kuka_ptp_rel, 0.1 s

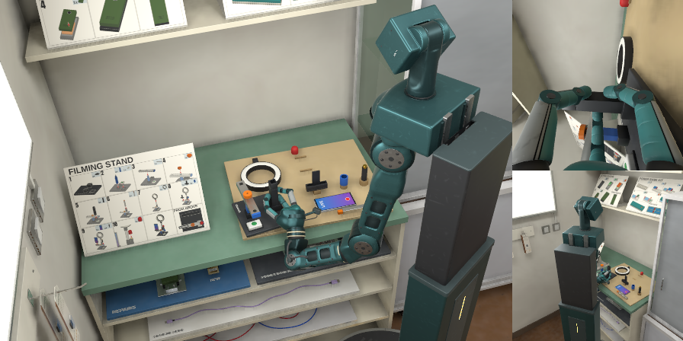R joints -26 3 57 -131 -97 -17, 508 -2 88, 92 -38 10, 27 43 -86, 28, tips 0 -20 151, 17 10 150, -24 14 153. Torso joints 671. Base. Camera -513 991 1375, 58 -51 -64, -71 -70 -7

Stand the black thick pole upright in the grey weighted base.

PTP_REL {A1 0.06, A2 0.10, A3 -0.14, A4 -0.24, A5 -0.37, A6 0.25}
GRIP(14.0)
SET_thumb({thumb_x 0.0, thumb_y 3.8, thumb_z -1.9})
SET_index({index_x -5.5, index_y -2.6, index_z -2.5})
SET_middle({middle_x 4.4, middle_y -2.2, middle_z -2.2})
